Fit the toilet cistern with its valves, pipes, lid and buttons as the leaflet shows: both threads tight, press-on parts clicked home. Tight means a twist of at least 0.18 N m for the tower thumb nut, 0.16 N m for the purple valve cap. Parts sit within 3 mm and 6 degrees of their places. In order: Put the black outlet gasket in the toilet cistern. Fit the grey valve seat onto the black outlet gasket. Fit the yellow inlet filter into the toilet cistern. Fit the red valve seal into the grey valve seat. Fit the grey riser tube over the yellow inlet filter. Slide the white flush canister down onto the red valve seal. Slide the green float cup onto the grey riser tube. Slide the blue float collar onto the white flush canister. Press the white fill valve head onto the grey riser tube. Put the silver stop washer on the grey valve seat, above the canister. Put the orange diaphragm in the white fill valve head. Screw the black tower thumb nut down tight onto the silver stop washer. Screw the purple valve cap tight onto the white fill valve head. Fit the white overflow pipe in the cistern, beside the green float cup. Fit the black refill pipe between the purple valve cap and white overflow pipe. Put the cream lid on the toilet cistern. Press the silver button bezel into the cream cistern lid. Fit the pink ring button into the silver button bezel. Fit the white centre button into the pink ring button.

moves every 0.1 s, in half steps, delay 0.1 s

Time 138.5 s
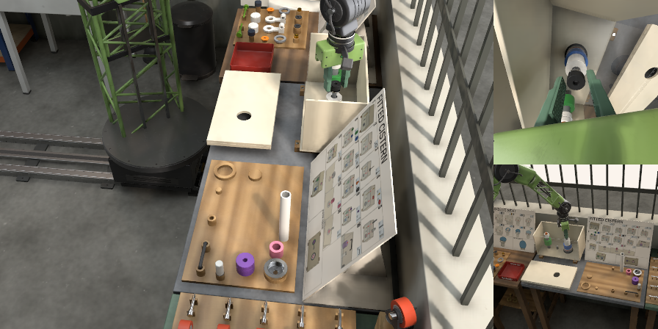C545 R548717532500600500409500459037e496564583

R500500500500418500500
R500500500500416500500
R500500500498416501500
R500500500498418501500
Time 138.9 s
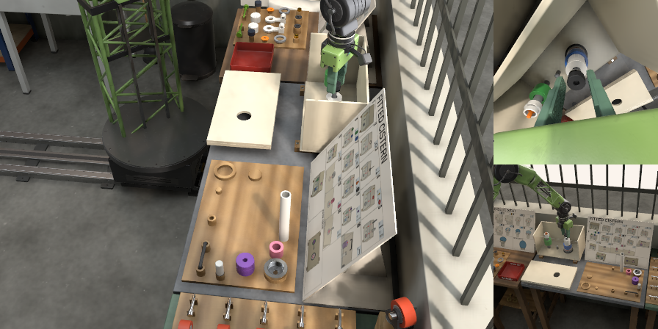C545 R548717532500600500450500413037e496564583

R500500500500418500500
R500500500500418500500
R500500500500418500500
R500500500500418500500
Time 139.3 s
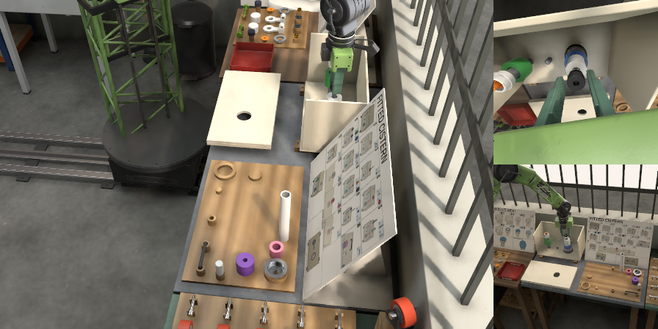C545 R548717532500600500510500400037e496564583

R499500498500418500500
R500500500500416500500
R500500500500416500500
R500500500500426500500
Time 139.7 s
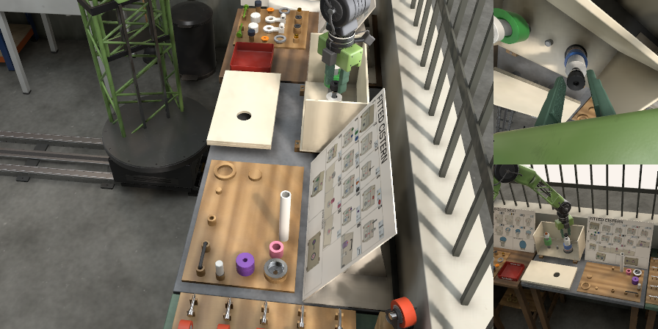C545 R548717532500600500567500425037e496564583

R500500500500456500500
hold
hold
R500500500500500500482
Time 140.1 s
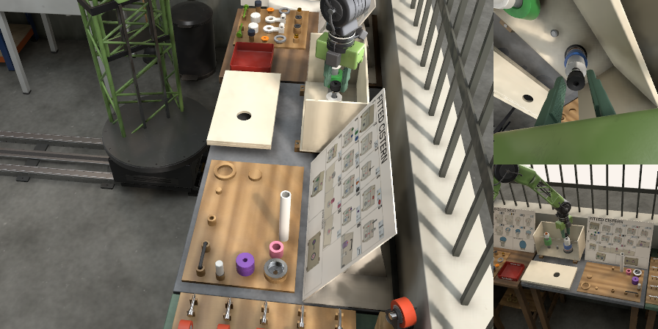C545 R548717532500600500584500446037e496564583

hold
hold
hold
hold
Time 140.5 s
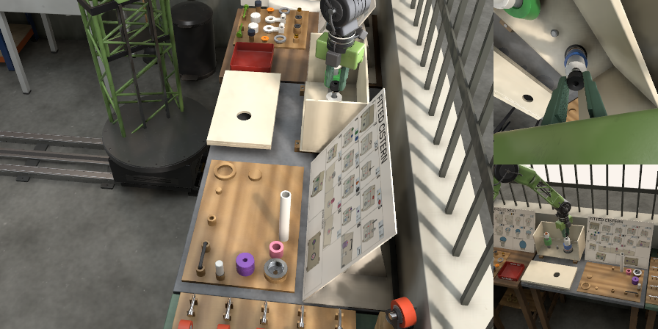C545 R548717532500600500584500446025e496564583

R500500500500522500494
R500500500500556500500
R500500500500576500500
R500500500500582500500
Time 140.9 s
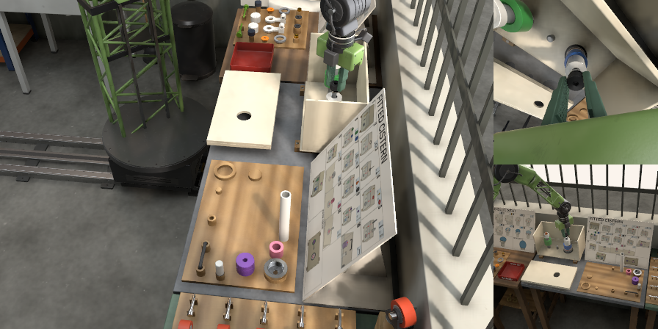C545 R548717532500600500567500426025e496564583

R500500500500582500500
R500500500500582500500
R498500501500584500500
R498500501500584500500
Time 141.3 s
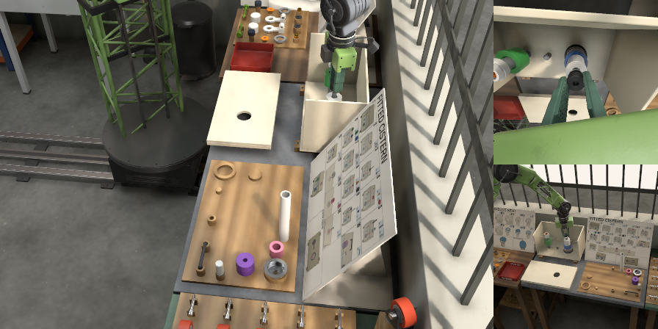C545 R548717532500600500511500401025e496564583

R498500501500582500500
R498500501500582500500
R499500503500584500500
R499500503500584500500
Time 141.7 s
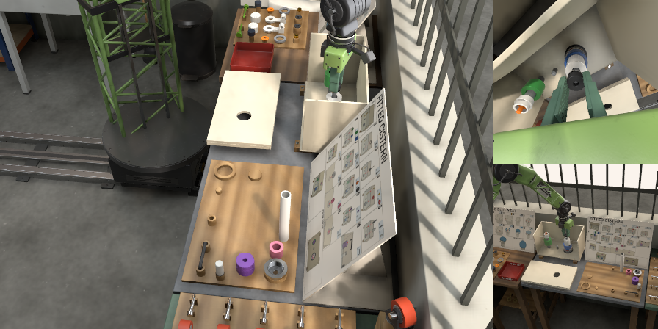C545 R548717532500600500451500413025e496564583

R499500503500582500500
R499500503500582500500
R499500503500582500500
R499500503500582500500
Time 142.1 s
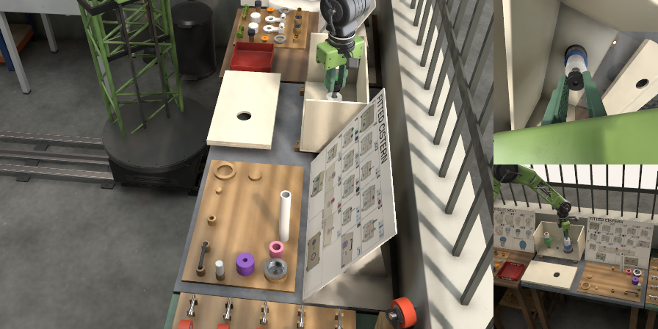C545 R548718532500600500409500458025e496564583

R499500503500582500500
R499500503500584500500
R499500503500584500500
R501498502501582502500
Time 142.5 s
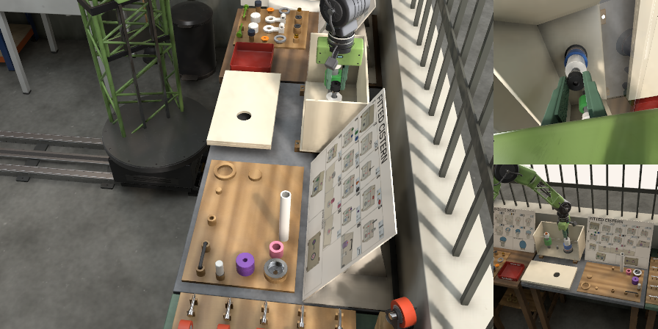C545 R548718532500600499402500520025e496564583

R501498502501582502500
R501498502500582500500
R501498502500582500500
R501498502502584499500
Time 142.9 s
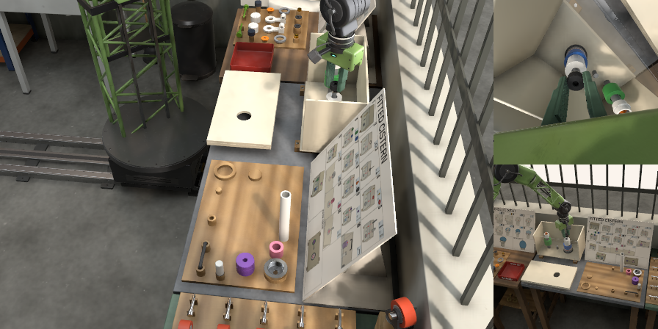C545 R548718532500600499431500573025e496564583

R501498502502584499500
R501498502500582500500
R501498502500582500500
R503498501502582499500
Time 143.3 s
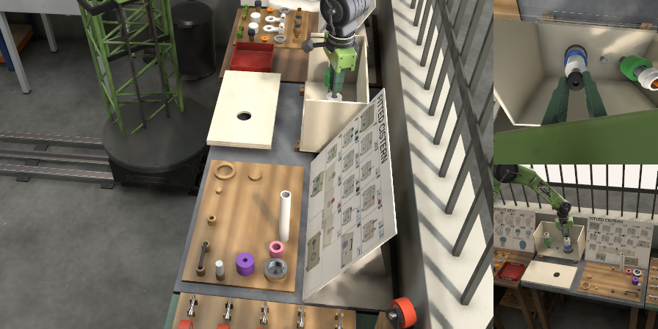C545 R548718532500600500487500599025e496564583

R503498501500584500500
R503498501500584500500
R503498501500560500500
R503498501500526500500
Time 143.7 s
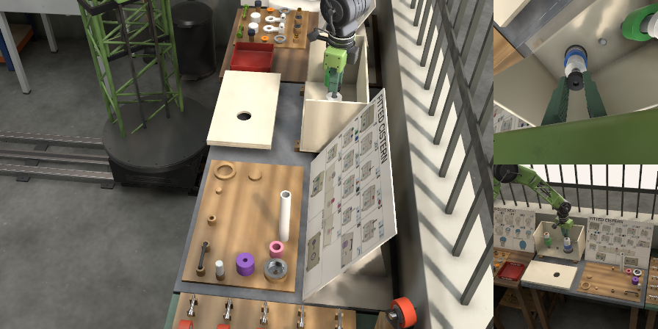C545 R548718532500600500546500589025e496564583

hold
hold
R503498501500500500512
hold
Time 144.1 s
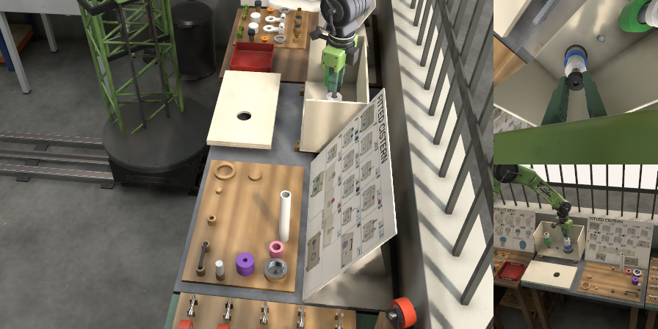C545 R548718532499600500552501586025e496564583

hold
hold
R499500498502492499500
R500500500502462499500
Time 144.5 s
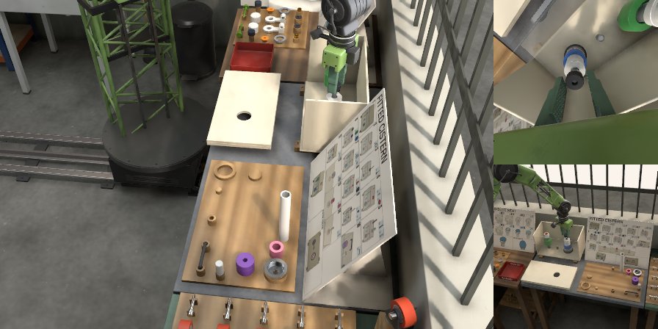C545 R548717532500600500551500586037e496564583

R498500501500432500500
R498500501500418500500
R500500500500416500500
R500500500500418500500
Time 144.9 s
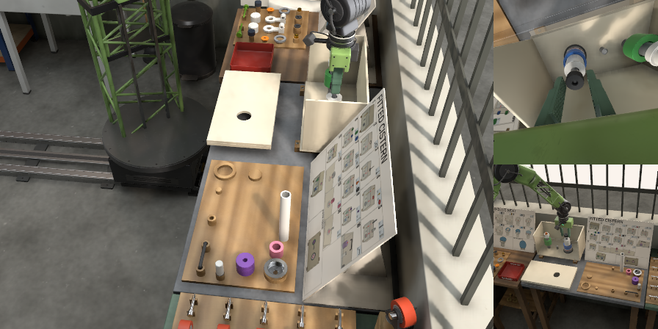C545 R548717532500600500503500600037e496564583

R500500500500418500500
R500500500500418500500
R500500500500418500500
R500500500500418500500
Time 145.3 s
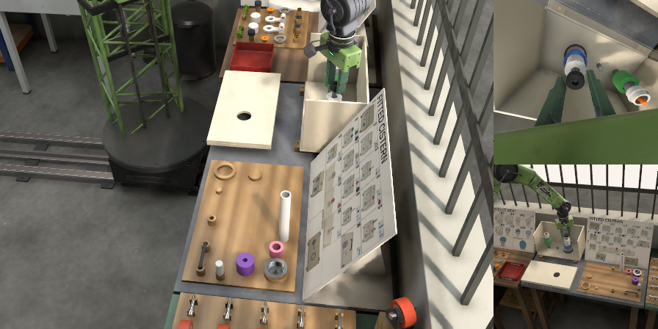C545 R548717532500600500445500583037e496564583

R500500500500418500500
R500500500500416500500
R500500500500416500500
R500500500500418500500
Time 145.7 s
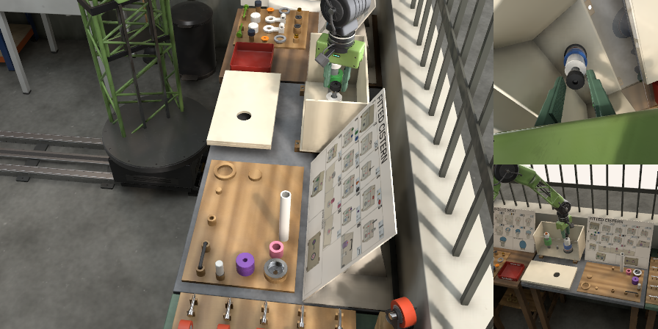C545 R548717532500600500406500535037e496564583

R500500500500418500500
R500500500500418500500
R500500500500418500500
R500500500500418500500
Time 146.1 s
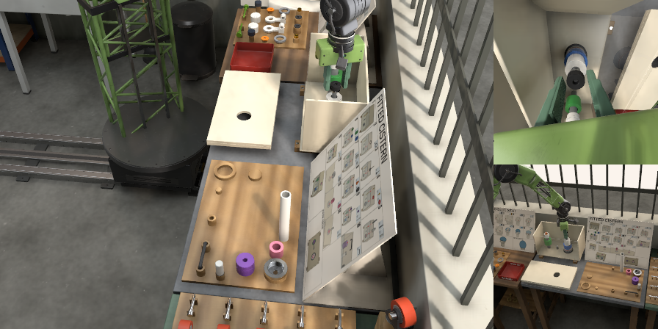C545 R548717532500600500403500474037e496564583

R500500500500418500500
R500500500500416500500
R500500500500416500500
R500500500501418502500
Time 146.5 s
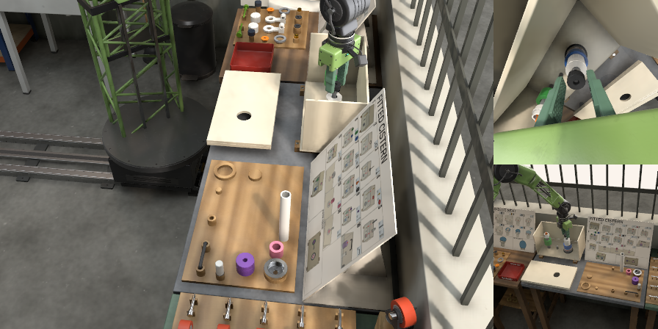C545 R548717532500600500437500422037e496564583

R500500500501418502500
R502500499500418500500
R500500500500418500500
R500500500500418500500
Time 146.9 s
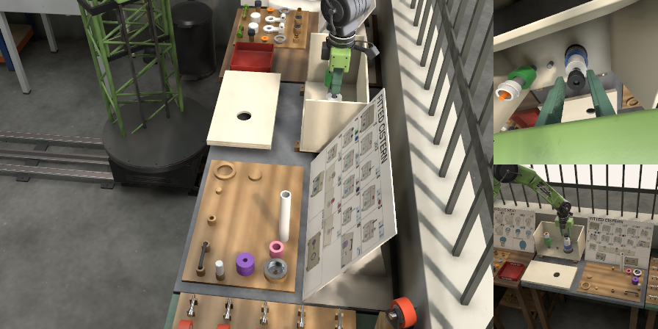C545 R548717532500600500494500400037e496564583

R500500500500418500500
R500500500500416500500
R500500500500416500500
R500500500500418500500
